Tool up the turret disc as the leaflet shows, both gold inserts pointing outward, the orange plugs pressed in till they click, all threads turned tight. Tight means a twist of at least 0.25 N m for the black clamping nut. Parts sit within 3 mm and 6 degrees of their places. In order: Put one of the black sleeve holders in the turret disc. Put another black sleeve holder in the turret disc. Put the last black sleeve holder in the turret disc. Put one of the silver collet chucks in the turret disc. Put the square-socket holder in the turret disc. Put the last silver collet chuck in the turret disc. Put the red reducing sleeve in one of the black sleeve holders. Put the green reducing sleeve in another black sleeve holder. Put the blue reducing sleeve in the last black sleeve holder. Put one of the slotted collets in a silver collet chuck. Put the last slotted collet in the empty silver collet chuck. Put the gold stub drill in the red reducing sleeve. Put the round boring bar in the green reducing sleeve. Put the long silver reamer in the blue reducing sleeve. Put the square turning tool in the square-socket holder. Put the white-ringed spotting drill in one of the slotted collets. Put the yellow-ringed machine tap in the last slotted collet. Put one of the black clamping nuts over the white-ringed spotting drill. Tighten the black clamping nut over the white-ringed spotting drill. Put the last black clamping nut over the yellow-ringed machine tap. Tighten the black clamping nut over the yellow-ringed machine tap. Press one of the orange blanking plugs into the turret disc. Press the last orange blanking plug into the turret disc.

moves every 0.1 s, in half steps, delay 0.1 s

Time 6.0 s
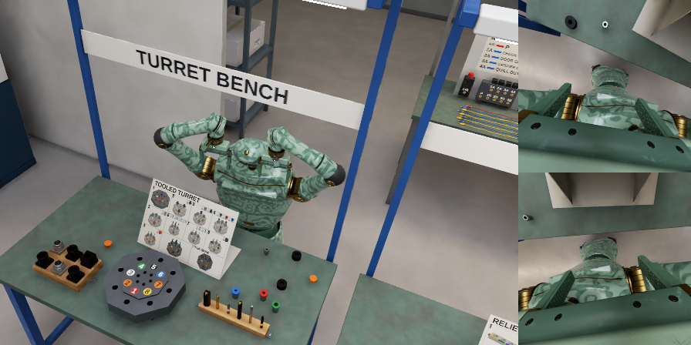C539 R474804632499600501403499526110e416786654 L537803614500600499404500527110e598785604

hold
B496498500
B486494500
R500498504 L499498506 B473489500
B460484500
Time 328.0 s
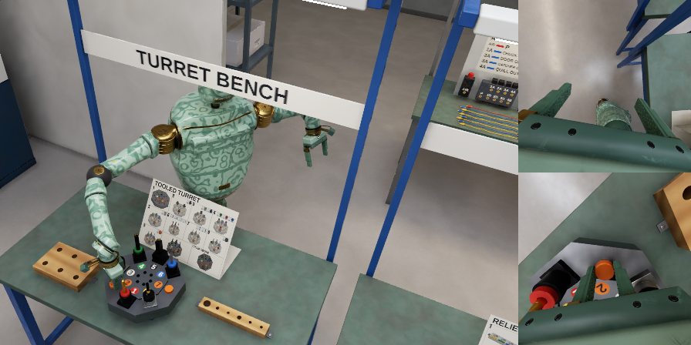C539 R391854506501600499434501575031e368778573 L588799646525594477433500426110e596771723

R500514500
R500512500
R500510500
R500512500
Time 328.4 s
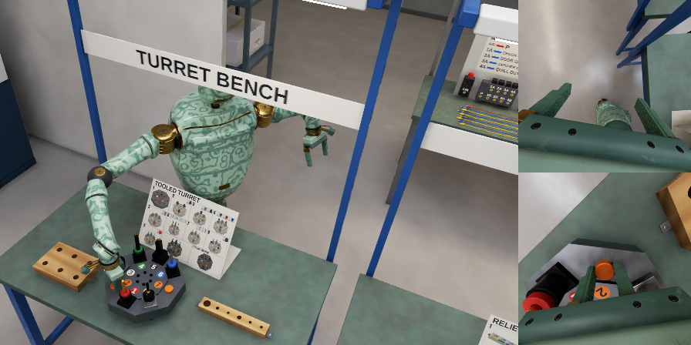C539 R391856506501600499434502575031e369779573 L588799646525594477433500426110e596771723

hold
R500512500
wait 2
R500504500
R500498500
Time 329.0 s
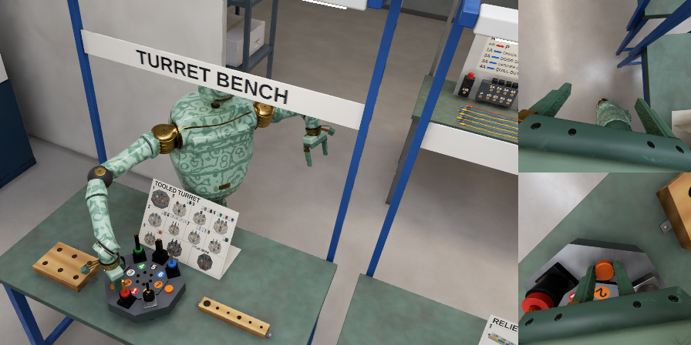C539 R391856506501600499434502575031e369779573 L588799646525594477433500426110e596771723

R500496500
hold
hold
R500498500500500500500
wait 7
R500500500500500500515
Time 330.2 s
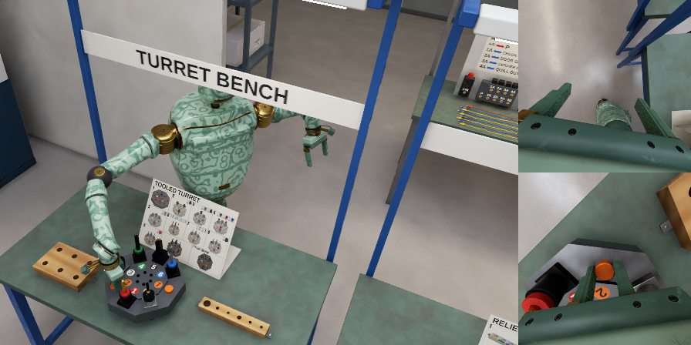C539 R391856506501600499434502575031e369779573 L588799646525594477433500426110e596771723

hold
hold
hold
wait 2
R499466502502496501500
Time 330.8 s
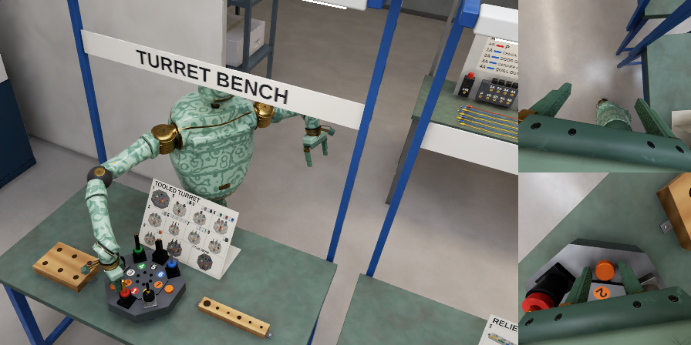C539 R391857506501600499434502575046e369779573 L588799646525594477433500426110e596771723

R500432504502490501500
R502410522500480500500
R503404542500468500500
R504410563503462499500
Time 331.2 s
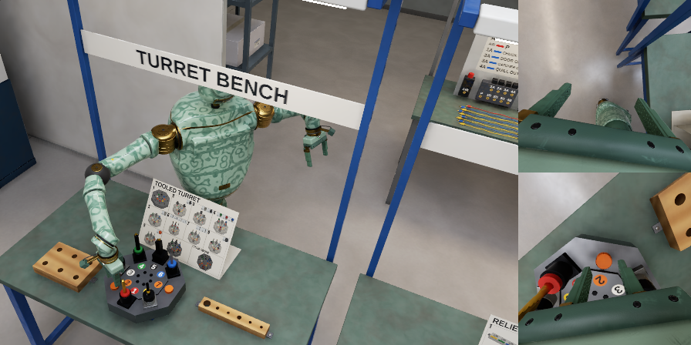C539 R391843509501600499426501568046e363775578 L588799646525594477433500426110e596771723

R506420580503460499500
R506430593503460499500
R505436599502460501500
R507438600504460502500
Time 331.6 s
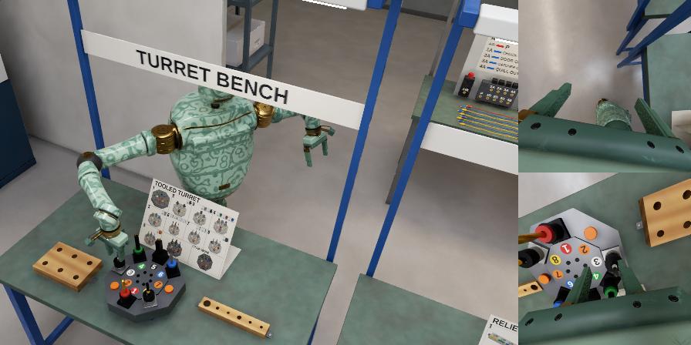C539 R392827526501600499410501544046e353772591 L588799646525594477433500426110e596771723

R508438601504460500500
R507438600503462499500e471502557
R506438602503460499500e475506557
R507440600504460500500
